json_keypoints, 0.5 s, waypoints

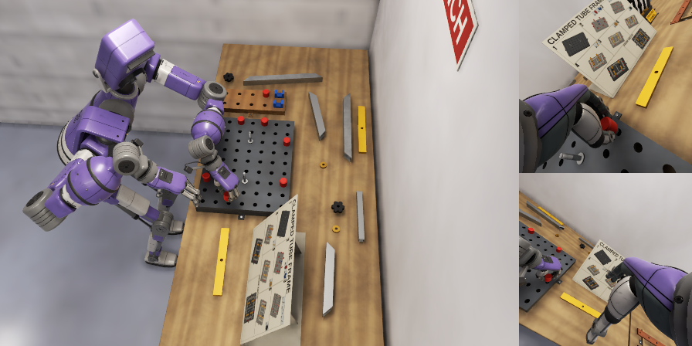R 346 -382 367, 0 0 -100, 100 0 0, 96, tips 15 -12 123, 21 106 124, 4 106 125, -13 107 122. L 449 -203 95, 0 0 -100, -86 51 0, 21, tips 15 -27 124, 24 -63 125, 6 -63 125, -10 -43 55. Base. Camera 683 -1081 1529, -7 56 -82, 100 9 -2
{"right": {"points": [346.8, -381.5, 486.5, 288.4, -381.8, 366.7, 404.4, -381.6, 366.3], "thumb": [14.9, -12.0, 123.1], "index": [21.1, 105.7, 124.2], "middle": [4.0, 106.3, 125.3], "ring": [-12.5, 106.7, 121.6]}, "left": {"points": [448.6, -203.5, 214.7, 430.9, -192.6, 94.7, 466.4, -213.3, 94.6], "thumb": [14.8, -26.9, 124.0], "index": [23.9, -62.9, 125.4], "middle": [6.5, -63.2, 125.4], "ring": [-10.0, -42.8, 55.4]}, "base": [0.0, 0.0, 0.000]}

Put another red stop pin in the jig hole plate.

{"right": {"points": [346.6, -381.3, 486.8, 288.3, -381.5, 367.0, 404.3, -381.3, 366.6]}, "left": {"points": [449.0, -203.1, 208.5, 437.6, -196.6, 88.5, 460.5, -210.0, 88.5], "thumb": [16.9, -46.1, 118.1], "index": [22.0, -52.0, 121.7], "middle": [6.1, -54.1, 121.9], "ring": [-10.7, -42.5, 55.9]}, "base": [0.0, -0.1, 0.000]}
